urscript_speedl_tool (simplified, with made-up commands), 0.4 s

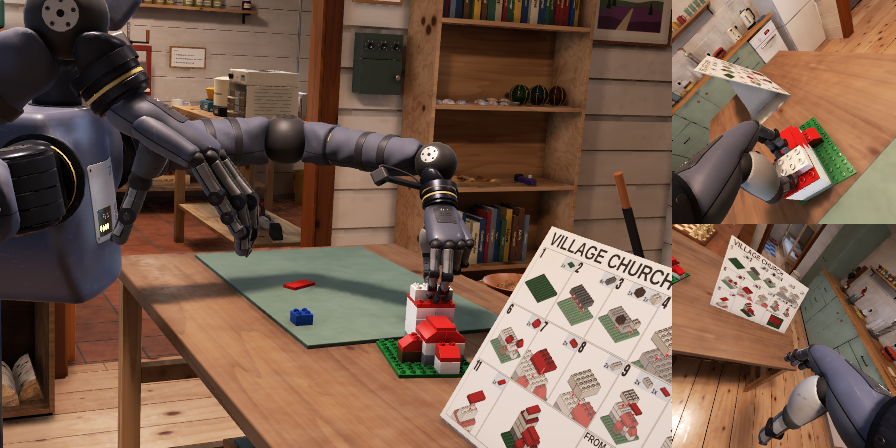R -135 186 851, 0 100 0, 100 0 -2, 96, tips 15 -12 123, 21 106 124, 4 106 125, -13 107 122, -28 104 102. L 181 386 1468, -2 100 -3, -16 2 99, 25, tips 15 -25 124, 23 -65 125, 6 -65 124, -10 -42 56, -22 -42 51. Base. Camera 1295, 1 19 98, 100 -5 0

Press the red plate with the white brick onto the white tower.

right: speedl(in_tool([0.000, 0.000, 0.000, 0.00, 0.00, 0.00]), a=5)
right: rq_move(0)
right: set_thumb([0.000, 0.000, 0.000])
right: set_index([0.000, 0.000, 0.000])
right: set_middle([0.000, 0.000, 0.000])
right: set_ring([0.000, 0.000, 0.000])
right: set_little([0.000, 0.000, 0.000])
left: speedl(in_tool([0.000, -0.001, -0.004, 0.00, 0.00, 0.00]), a=5)
left: rq_move(182)
left: set_thumb([-0.013, 0.114, 0.047])
left: set_index([0.008, -0.059, 0.019])
left: set_middle([0.002, -0.055, 0.023])
left: set_ring([0.000, 0.000, 0.000])
left: set_little([0.000, 0.000, 0.000])
set_base([0.000, 0.000, 0.000])
